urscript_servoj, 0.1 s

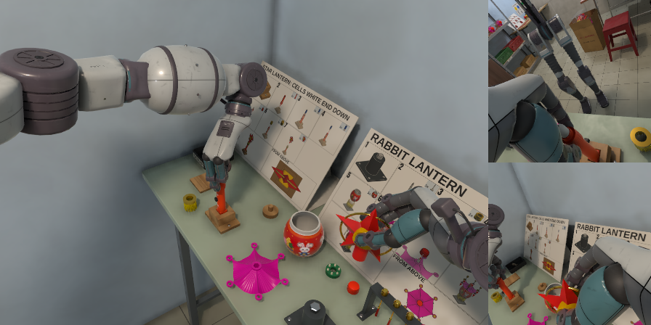R joints 37 61 -26 110 82 -47 39, 661 -254 273, -2 71 -71, 100 3 0, 28, tips 22 32 153, 30 80 154, 6 80 154. L joints 93 13 -100 39 116 -106 -143, 769 123 144, -1 0 -100, 98 18 -1, 11, tips 21 -35 153, 23 -79 155, 9 -55 79. Torso joints 546. Base. Camera 156 -290 770, 69 39 -61, 49 -87 0
servoj([0.6436, 1.0587, -0.4465, 1.9167, 1.4385, -0.8231, 0.6780]) # right
rq_move(195) # right
set_thumb([0.022, 0.032, 0.153]) # right
set_index([0.030, 0.080, 0.154]) # right
set_middle([0.006, 0.080, 0.154]) # right
servoj([1.6168, 0.2200, -1.7454, 0.6766, 2.0229, -1.8463, -2.4997]) # left
rq_move(231) # left
set_thumb([0.021, -0.035, 0.153]) # left
set_index([0.023, -0.079, 0.155]) # left
set_middle([0.009, -0.055, 0.079]) # left
set_torso([0.546])
set_base([0.000, 0.000, 0.0000])

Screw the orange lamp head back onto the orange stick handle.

rq_move(228) # right
set_thumb([0.024, 0.056, 0.146]) # right
set_index([0.029, 0.064, 0.149]) # right
set_middle([0.006, 0.072, 0.151]) # right
servoj([1.6164, 0.2202, -1.7446, 0.6761, 2.0240, -1.8453, -2.4958]) # left
rq_move(232) # left
set_thumb([0.022, -0.036, 0.152]) # left
set_index([0.024, -0.079, 0.154]) # left
set_middle([0.009, -0.055, 0.080]) # left
